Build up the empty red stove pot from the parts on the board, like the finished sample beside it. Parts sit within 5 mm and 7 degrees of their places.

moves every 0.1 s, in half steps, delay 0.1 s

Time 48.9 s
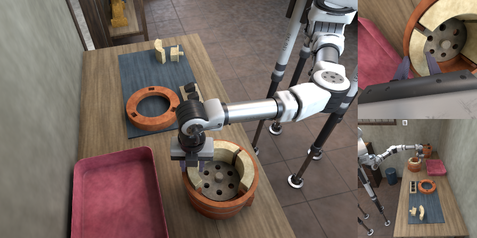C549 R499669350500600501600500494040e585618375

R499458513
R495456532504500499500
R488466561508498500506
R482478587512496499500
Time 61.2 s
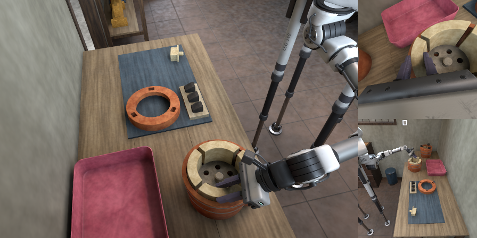C549 R516666329423563503505502600030e637646373

hold
hold
hold
R500502500500500500511
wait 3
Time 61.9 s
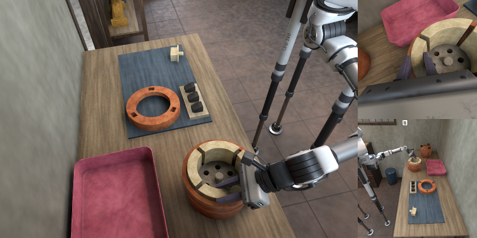C549 R515667329423564503505502600041e637646373

R500496500
R502480500
R501460504
R496442517499504496500
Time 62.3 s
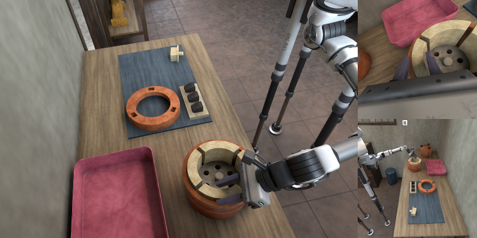C549 R516663329423563503505502600041e637644372

R489436538500506492519
R480448569499512488500
R473472595498518484500
R470494608497520480500
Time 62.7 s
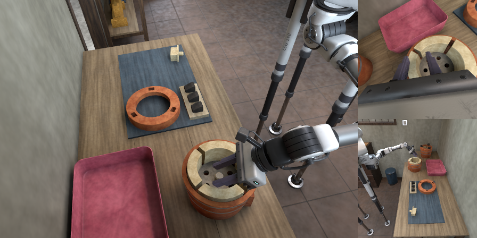C549 R512653342429570508513502599041e635635370

R469508612497520478500e463472492
R468520615495522479500
R468526613495522479500
R469528610495520479500
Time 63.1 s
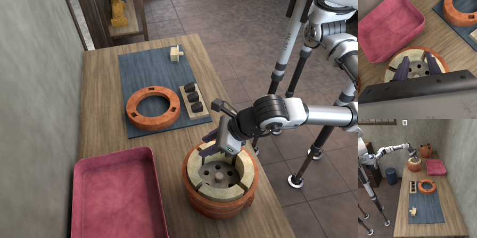C549 R505657365442580516528502596043e627629369

R469526610493520479500
R471528612493522479500
R471528610493522479500
R471528610491520481500
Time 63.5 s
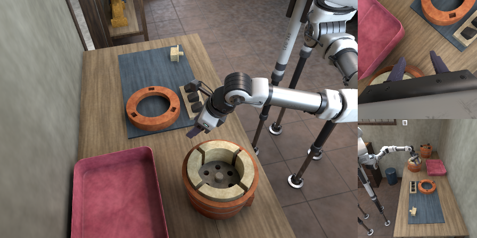C549 R499662388458589519542501591060e613623369

R469526610491520481500
R471528610489520482500
R470528608489522482500
R470526608488522482500
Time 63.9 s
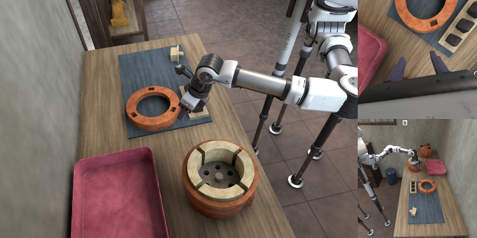C549 R493668410472595517555501583060e595618372

R470526608488520482500
R469526608488520482500
R468528606488520482500
R470530606486520485500
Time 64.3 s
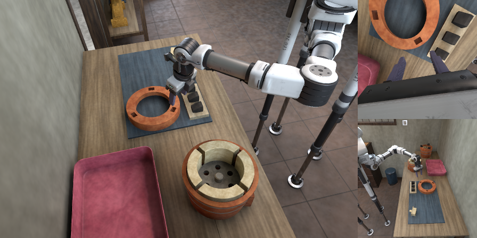C549 R486674432487599511567500574060e573615381

R471532604484520485500
R473532595487520487500
R477532582489516488500
R483530558492512494500
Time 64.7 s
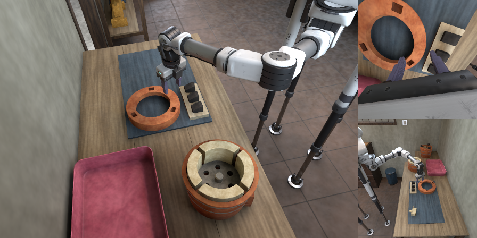C549 R481680452498600503576500565060e554615396

R490526535495508495500
R496516515
R499508504498500500500
hold
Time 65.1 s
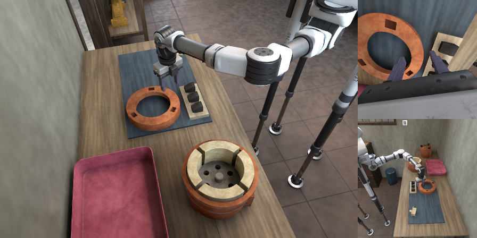C549 R479684456500600500578500562060e549616400

hold
R498518499502502500500
R498538499502504500500
R498556499
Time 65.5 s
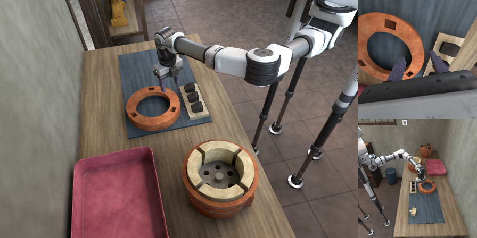C549 R479688456500600500579500561060e549618400

R500560498
R500552500
R500536500
R500518500
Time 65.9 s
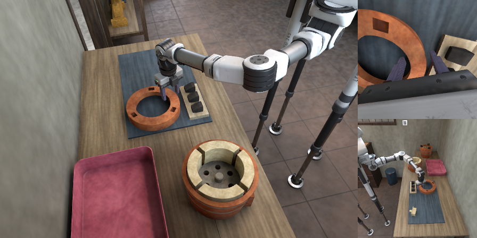C549 R479698456500600501579500561060e548623400

hold
hold
R500500500500500500460
R500500500500500500460
R500500500500500500460
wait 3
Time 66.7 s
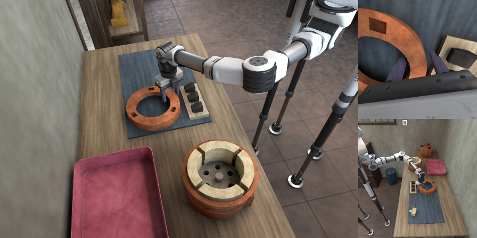C549 R479699456500600501579500561060e548624400

hold
R500500500500500500460
R500500500500500500490
R500500500500500500490
R500500500500500500490
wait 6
R500502500
hold
hold
R500484500
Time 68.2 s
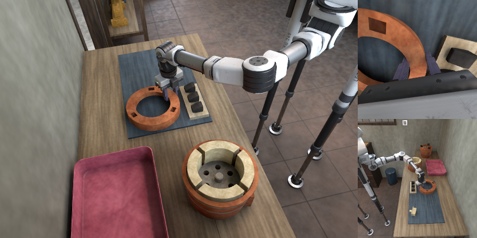C549 R479699456500600501579500561039e548624400

R500462500
R498430500
R496404499
R498378499
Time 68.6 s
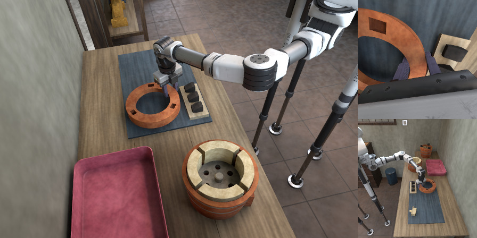C549 R479688456503600503579496561039e549619400

R501372496
R504376481495492505500
R511390460495484505500
R518410436495472505500
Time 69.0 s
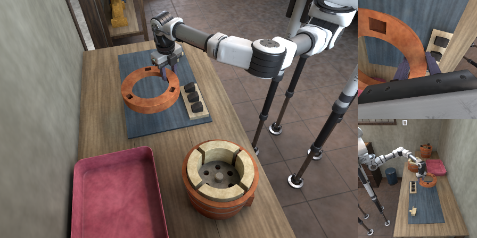C549 R480664453502600502576497565039e553607399

R526432420497464505500
R528452411497460505500
R528466411495462503500
R528474411495462503500e557488464
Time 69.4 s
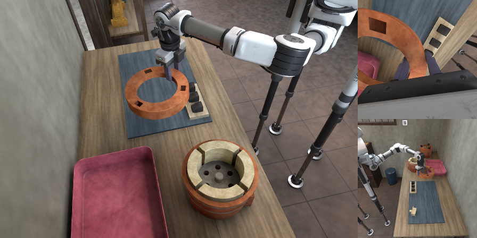C549 R486655436501600503555497583039e564601390

R528480411495460503500e558490466
R530484411495460503500e558488468
R528484411494462501500e555484472
R528486413494462501500e554484477
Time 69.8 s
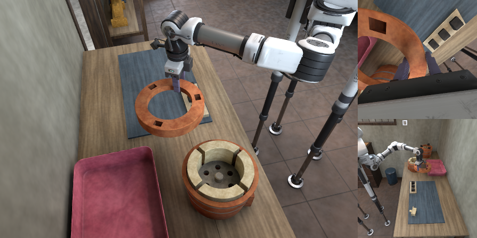C549 R492652418501600503529497596039e576600383

R528486411494460501500
R530486411492460502500
R530486411492462502500
R530488411494462499500
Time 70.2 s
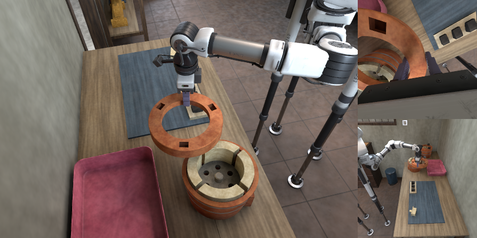C549 R498651400499600503500497600039e587599379

R530490411494462499500
R530492411494460499500
R530496412494462499500
R528502419493464498500
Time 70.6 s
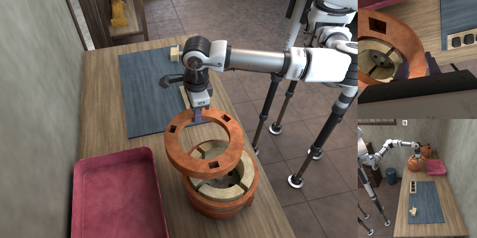C549 R504651381499600503471497596039e595598376

R524508428493468498500
R518514448493478498500
R512516466493486498500
R505510486
